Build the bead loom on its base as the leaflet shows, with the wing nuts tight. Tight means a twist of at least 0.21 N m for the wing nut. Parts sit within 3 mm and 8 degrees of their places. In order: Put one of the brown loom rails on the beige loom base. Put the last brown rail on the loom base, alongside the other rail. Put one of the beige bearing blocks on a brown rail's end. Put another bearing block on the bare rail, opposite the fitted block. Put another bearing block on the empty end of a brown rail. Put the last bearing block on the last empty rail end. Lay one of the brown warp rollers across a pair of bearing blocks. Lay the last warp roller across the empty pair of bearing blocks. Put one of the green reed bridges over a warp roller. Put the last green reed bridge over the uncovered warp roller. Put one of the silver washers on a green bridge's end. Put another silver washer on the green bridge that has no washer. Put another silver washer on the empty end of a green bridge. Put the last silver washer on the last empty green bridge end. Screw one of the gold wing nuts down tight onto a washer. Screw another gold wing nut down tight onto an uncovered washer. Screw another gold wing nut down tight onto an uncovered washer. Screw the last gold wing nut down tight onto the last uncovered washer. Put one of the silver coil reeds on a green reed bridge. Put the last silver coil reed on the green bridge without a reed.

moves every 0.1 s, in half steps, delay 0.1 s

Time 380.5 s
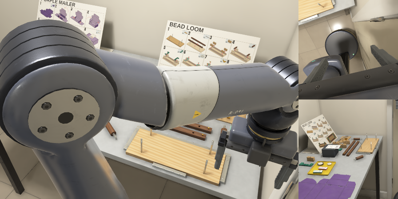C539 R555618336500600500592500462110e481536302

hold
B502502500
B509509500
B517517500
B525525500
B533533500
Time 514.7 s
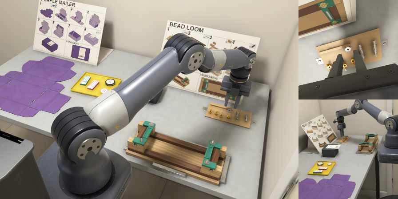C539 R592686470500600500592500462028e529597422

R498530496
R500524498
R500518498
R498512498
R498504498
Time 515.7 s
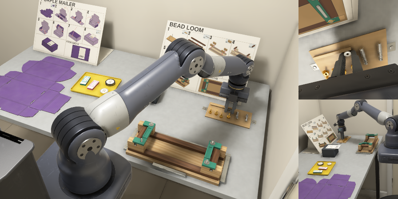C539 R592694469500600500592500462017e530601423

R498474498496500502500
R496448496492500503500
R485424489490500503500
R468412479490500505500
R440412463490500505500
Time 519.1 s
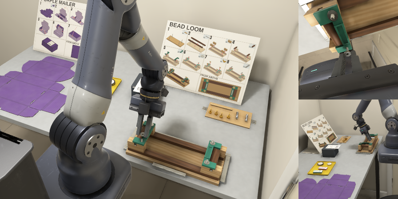C539 R499671412483590460592500461017e483545402

R498502498
R497506494
R497506492
R497506490
R497506490
R497508494
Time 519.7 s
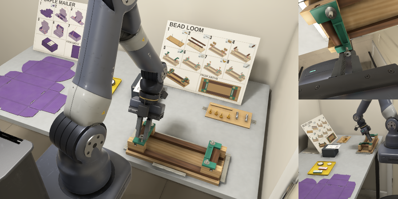C539 R499672410483590460592500461017e484545402

R498510498
R500510498
R500510498
R500512498
R500512500
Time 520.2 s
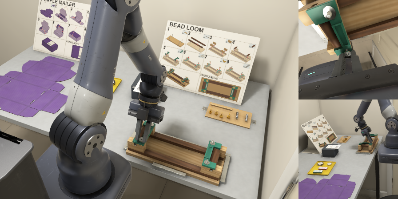C539 R498675409483590460592500461017e485546404

R500510500
R500510500
R500500500
hold
R500500498
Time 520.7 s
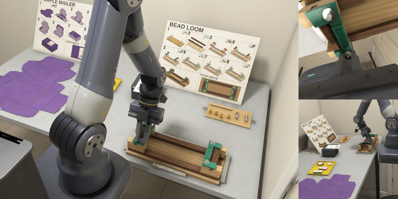C539 R498676410483590460592500461017e486547405

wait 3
R500500498500500500510
R500500498500500500508
hold
hold
R502494502500498500500
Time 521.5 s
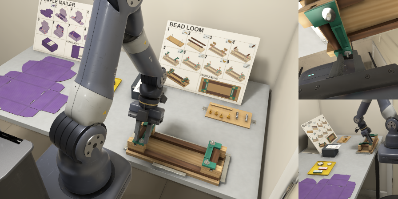C539 R498676409483590460592500461025e486547405

R511474507506492499500
R526462520512484497516
R556470541514472497500
R584484563512460497500
R601494575512448497500
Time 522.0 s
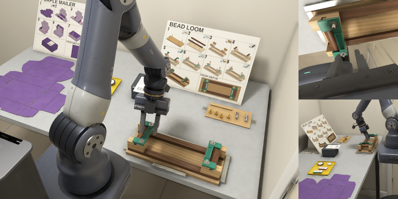C539 R507670416491593465597501477039e483544400

R608500581514440499500
R612502584514434501500
R612502586514430503500
R608502587512430503500
R608502585512430505500
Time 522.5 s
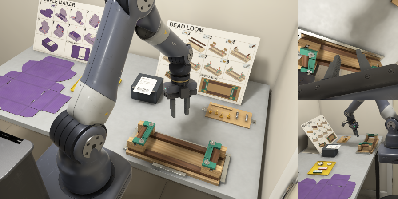C539 R537670439508597477593501536041e492551408

R606502585513430507500
R604506583513434507500
R595518578511440509500
R583532569509450509500
R559548551509460511500
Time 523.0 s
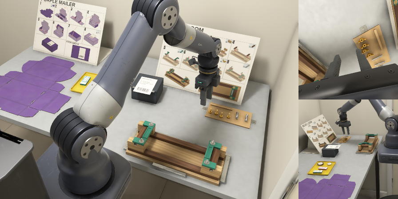C539 R565673461509599493556501583041e507564417

R535554531509472511500
R515550515507482511500
R503534506507490509500
R500516500
R498504498
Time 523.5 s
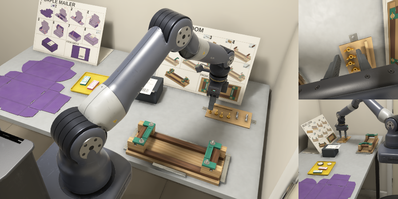C539 R572684468500600500538500592041e518579422

R498500498500500500500
hold
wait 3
R498498498
R496496498
hold
